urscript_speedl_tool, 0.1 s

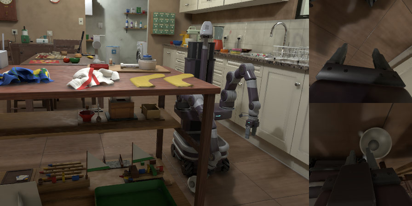R 395 981 1659, -19 92 34, -86 0 -50, 34. L 722 684 1750, 0 100 0, 76 0 65, 76. Base. Camera 1091, 1 26 97, 100 -4 0

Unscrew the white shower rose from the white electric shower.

speedl(in_tool([0.001, -0.002, 0.063, 0.00, 0.00, 0.00]), a=5) # right
rq_move(163) # right
speedl(in_tool([0.000, 0.000, 0.000, 0.00, 0.00, 0.00]), a=5) # left
rq_move(50) # left
set_base([0.000, 0.000, 0.00])
